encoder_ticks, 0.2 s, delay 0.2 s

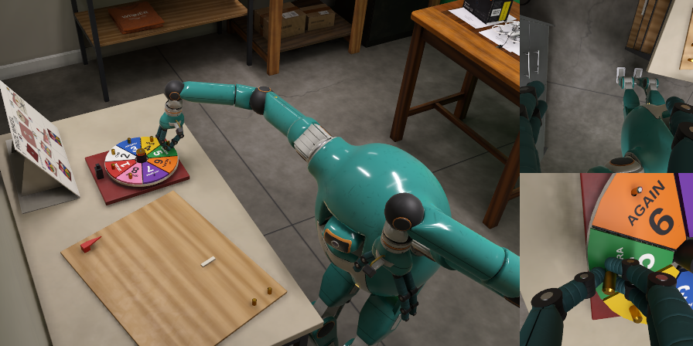R joints -22 76 48 70 81 -86 -27, 241 -771 65, 14 -7 -99, 98 -13 15, 0, tips 0 -9 145, 12 6 147, -12 9 147. L joints 158 93 -93 108 -48 114 -35, 330 291 411, 0 0 -100, 0 -100 0, 126, tips 0 75 145, 12 -74 147, -12 -74 147. Torso joints 436. Base. Camera 1035 724 1426, -47 -58 -67, -79 61 3
1803,2915,2596,2848,2973,1067,1736,0,0,-9,145,12,6,147,-12,9,147,3841,3101,992,3278,1505,3351,1646,126,0,75,145,12,-74,147,-12,-74,147,436,0,0,2048

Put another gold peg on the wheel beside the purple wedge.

1800,2916,2602,2849,2974,1064,1736,0,0,-6,144,12,3,146,-12,6,145,3841,3101,993,3278,1505,3351,1646,126,0,75,145,12,-74,147,-12,-74,147,436,0,0,2048
